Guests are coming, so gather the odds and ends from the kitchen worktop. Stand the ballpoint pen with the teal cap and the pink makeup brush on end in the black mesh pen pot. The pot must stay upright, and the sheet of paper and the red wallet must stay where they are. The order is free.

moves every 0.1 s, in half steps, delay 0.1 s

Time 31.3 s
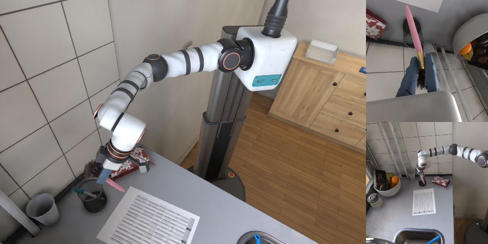C543 R444644337450585486518494402021e484592411

R428492501498500529500
R459504502500500520500
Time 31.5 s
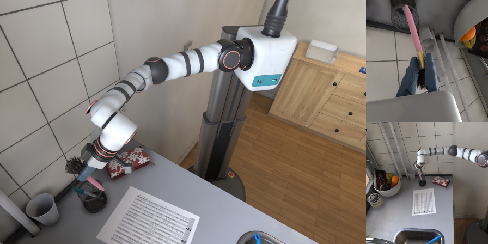C543 R430641337437576484520497402021e484595409

R483510501500500509500
R496508502
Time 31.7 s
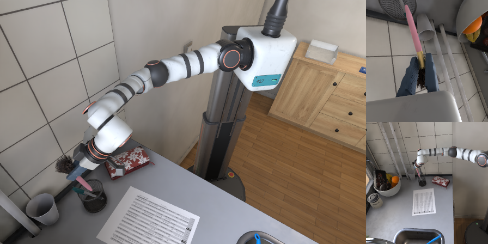C543 R427641337433572484520498402021e485596409

R502504504
R504502503501500502500
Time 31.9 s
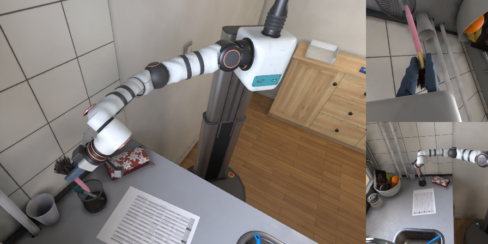C543 R426642337432572484520498402021e485597409

R504500503
hold
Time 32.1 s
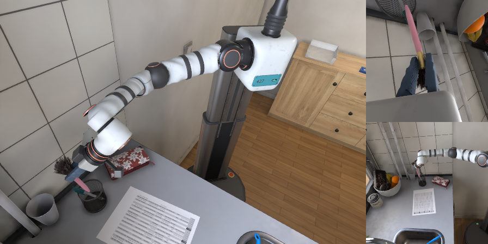C543 R426643337432571484520498402021e485597409

hold
hold
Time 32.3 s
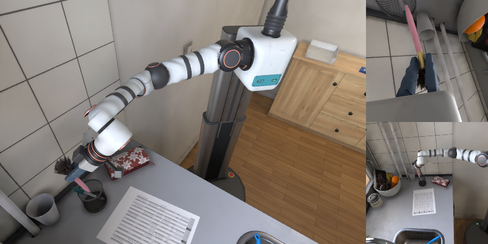C543 R426643337432571485520498402021e485597409

hold
R504498505
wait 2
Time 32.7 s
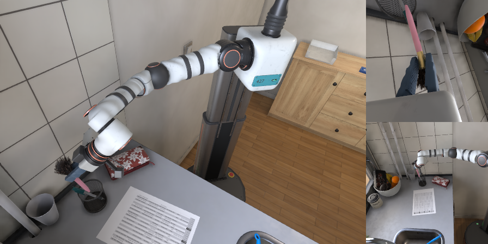C543 R426643337431571485520498402021e485597409

hold
R505514502
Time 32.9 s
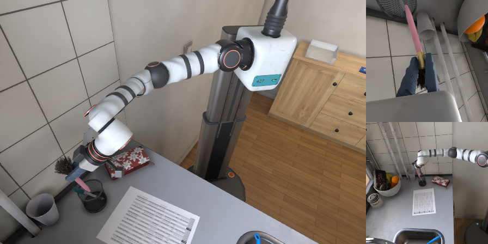C543 R426643337432571485520498402021e485597409

R508534503
R508552503
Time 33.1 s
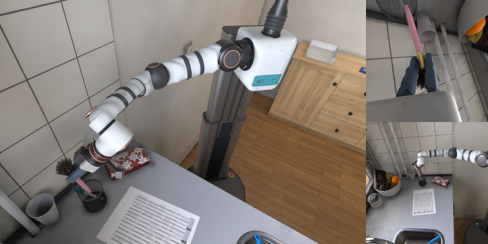C543 R426645337432571485520498402021e485597409

R509566505
R512572503
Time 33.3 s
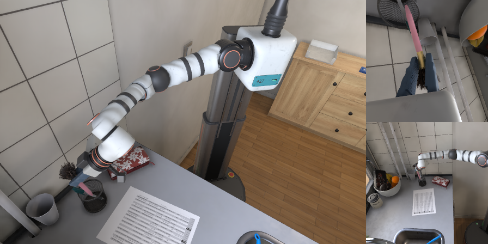C543 R427654337432571484520498402021e486603408

R512570503
R511560504
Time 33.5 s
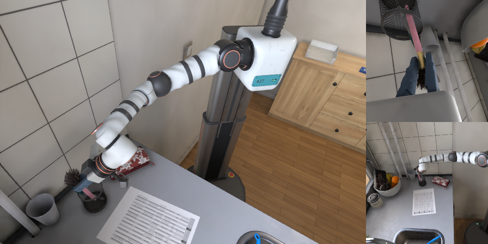C543 R428662337432571485520498402021e488607407

R509546505
R506530504
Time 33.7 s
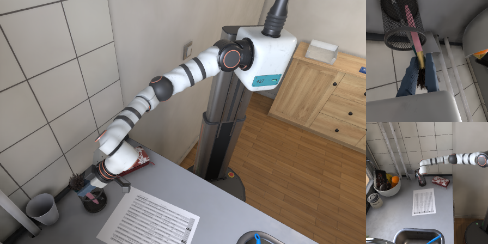C543 R428666338431571485520498402021e489609407

R505518502
R504508503
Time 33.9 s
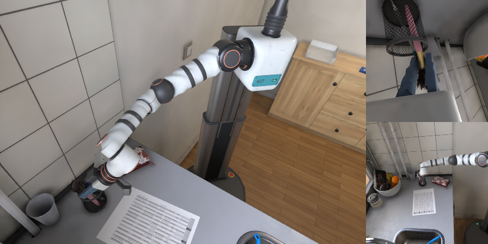C543 R429670338432571485520498402021e490612406

R504502503
hold
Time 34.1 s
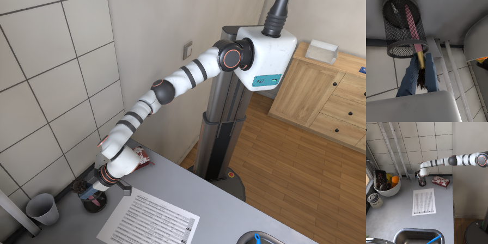C543 R429670338431571484520498402021e490612406

hold
hold
R503500501500500500510
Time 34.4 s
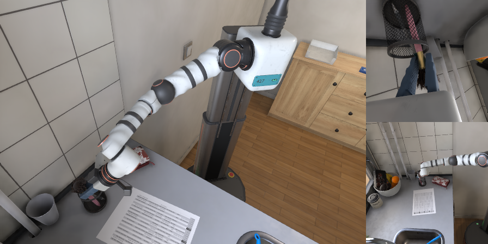C543 R429670338431571484520498402021e490612406

R504500503500500500508
hold
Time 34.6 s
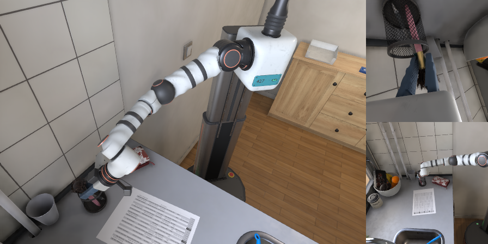C543 R429670338431571484520498402025e490612406

hold
R505492502500500500540
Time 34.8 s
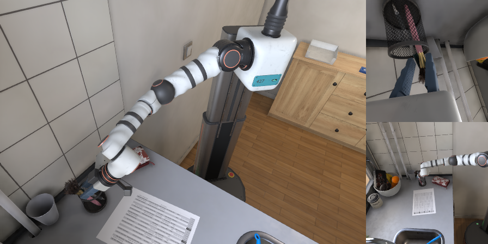C543 R429671338431571484520498402029e490612406

R512482503500500500540
R523470502500500500540
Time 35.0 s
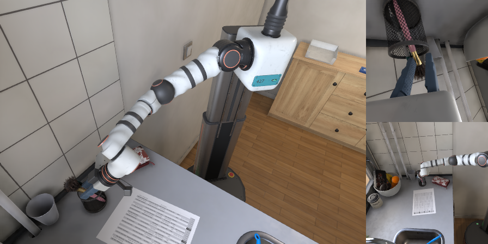C543 R429670338431571484520498402029e490611407

R535460504500500500540
R546456505499500498536
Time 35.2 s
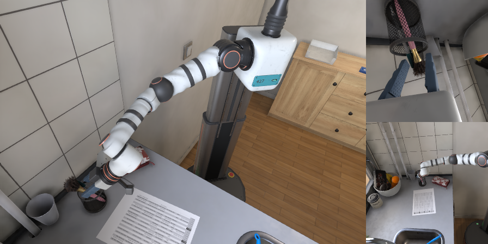C543 R432666338431571484520498402068e488608409

R559456508
R562464511500500500500
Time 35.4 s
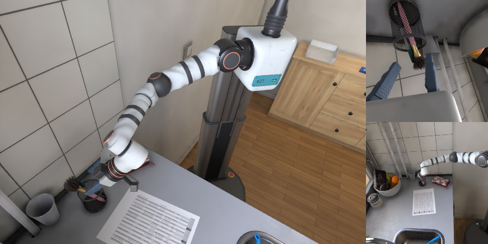C543 R436662338432571484520498402077e486606410

R559480512
R547494511
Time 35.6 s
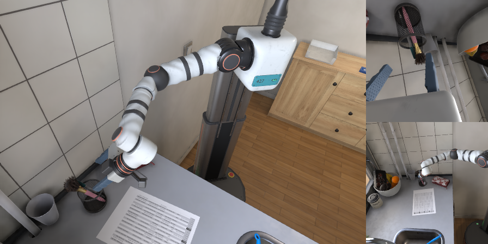C543 R444658340431571484520498402096e484599412

R533500509
R518502505
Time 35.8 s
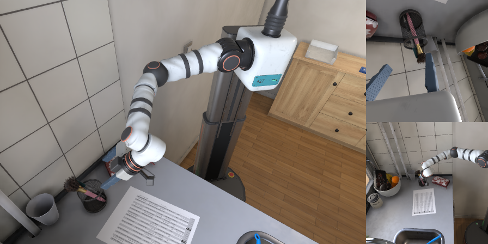C543 R449658340431571484520498402096e484597412

R508500503
hold
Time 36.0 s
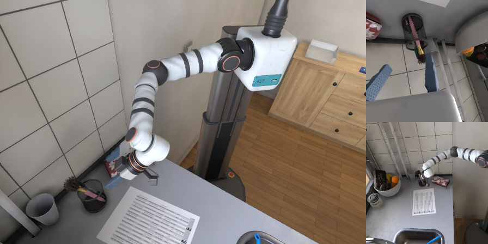C543 R450658341431571484520498402096e484597412

hold
hold
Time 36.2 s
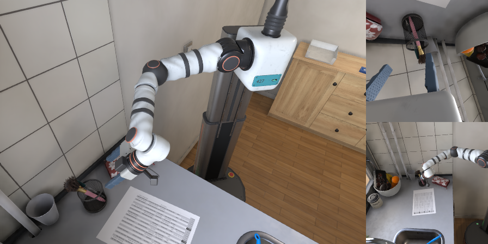C543 R450658341432571484520498402096e484597412

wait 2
R502498499
hold
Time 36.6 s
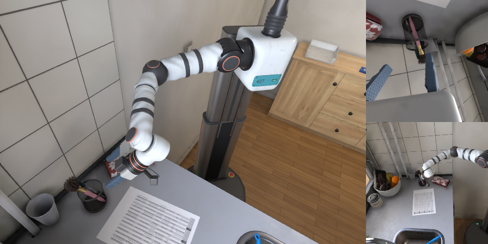C543 R450658341432571484520498402096e484597412

hold
hold
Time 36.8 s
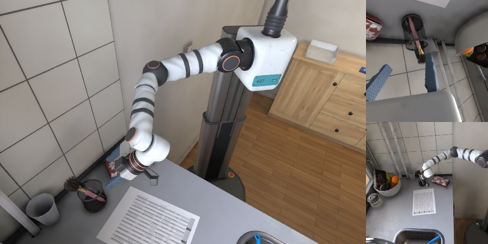C543 R450658341432571484520498402096e484598412

hold
hold
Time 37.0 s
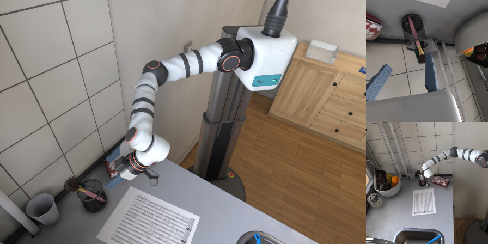C543 R450658341432571484520498402096e484598412

hold
hold
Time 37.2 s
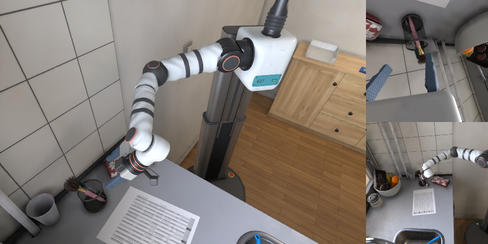C543 R450658341432571484520498402096e484598412

hold
hold
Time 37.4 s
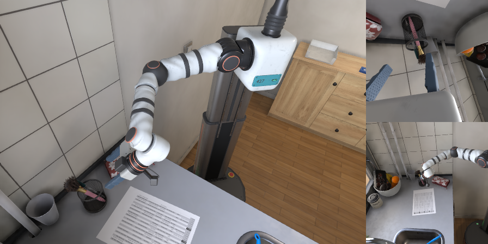C543 R450658341432571484520498402096e484598412

done
